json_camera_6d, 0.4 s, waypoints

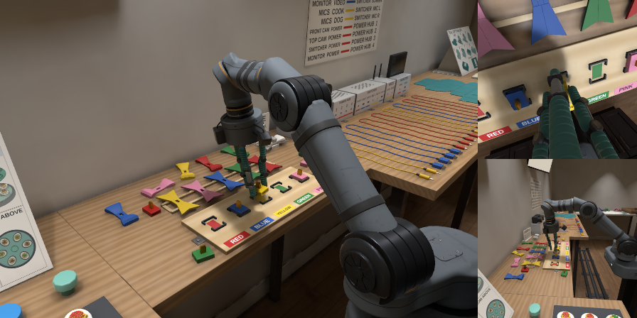R 41 68 968, 18 88 44, 25 -48 84, 35. Base. Camera 1383, 0 -91 -43
{"arm": {"position": [0.041, 0.068, 0.968], "rotation": [-0.949, 0.041, 0.311, 0.255, -0.479, 0.840], "gripper": 0.035}, "base": [0.000, 0.000, 0.000]}

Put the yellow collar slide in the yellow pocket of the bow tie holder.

{"arm": {"position": [0.045, 0.072, 0.972], "rotation": [-0.946, 0.045, 0.321, 0.260, -0.483, 0.836], "gripper": 0.031}, "base": [0.000, 0.000, 0.000]}
